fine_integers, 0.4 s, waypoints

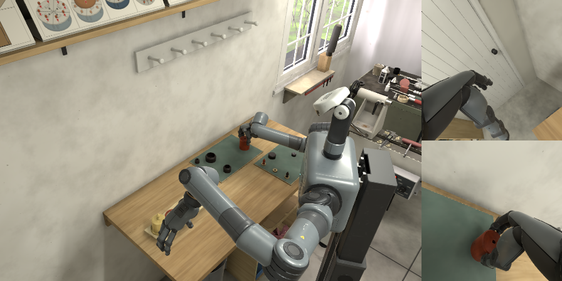R 418 -607 944, 0 0 -100, 62 -78 0, 51, tips 16 13 123, 27 81 125, 6 81 125, -14 43 56. L 506 340 1231, 0 -1 -100, -56 -83 0, 96, tips 17 13 122, 29 -106 123, 6 -107 125, -18 -107 121. Camera 236 1042 2169, 18 -78 -60, -97 -24 2
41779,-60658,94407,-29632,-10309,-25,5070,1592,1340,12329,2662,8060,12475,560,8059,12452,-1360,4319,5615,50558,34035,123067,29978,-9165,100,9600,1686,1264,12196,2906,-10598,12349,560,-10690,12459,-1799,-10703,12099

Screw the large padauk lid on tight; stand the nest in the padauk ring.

42157,-60602,94394,-31417,516,39,3637,2089,5159,11249,2471,6054,12172,560,6148,11952,-1338,4227,5699,50735,33924,123012,29980,-9159,79,9600,1684,1264,12196,2906,-10598,12349,560,-10690,12459,-1799,-10703,12099
